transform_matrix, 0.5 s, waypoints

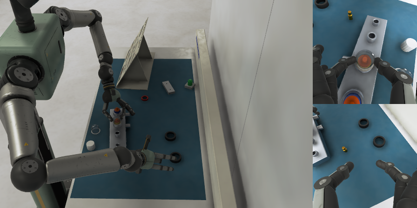R 523 -237 1042, 24 67 -71, 94 -34 1, 46, tips 0 -32 144, 23 102 129, 0 31 146, -23 102 129. L 338 66 980, 25 -69 -68, -94 -34 0, 34, tips 0 27 145, 23 -86 141, 0 -25 146, -23 -87 140. Base. Camera 583 -1103 2095, -3 75 -66, 100 2 -1
right matrix: 0.234 0.942 0.242 0.523 0.666 -0.337 0.666 -0.237 0.709 0.006 -0.706 1.042; gripper: 0.046; thumb: 0.000 -0.032 0.144; index: 0.023 0.102 0.129; middle: 0.000 0.031 0.146; ring: -0.023 0.102 0.129
left matrix: 0.225 -0.942 0.251 0.338 -0.637 -0.337 -0.693 0.066 0.737 -0.004 -0.676 0.980; gripper: 0.034; thumb: 0.000 0.027 0.145; index: 0.023 -0.086 0.141; middle: 0.000 -0.025 0.146; ring: -0.023 -0.087 0.140
base: 0.000 0.000 0.000

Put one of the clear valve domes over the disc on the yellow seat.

right matrix: 0.234 0.942 0.242 0.523 0.666 -0.337 0.666 -0.237 0.709 0.005 -0.705 1.041; thumb: 0.000 -0.033 0.144; middle: 0.000 0.032 0.146
left matrix: 0.225 -0.942 0.251 0.338 -0.637 -0.337 -0.693 0.066 0.737 -0.004 -0.676 0.991; gripper: 0.048; thumb: 0.000 0.035 0.145; index: 0.023 -0.091 0.138; middle: 0.000 -0.033 0.146; ring: -0.023 -0.091 0.137
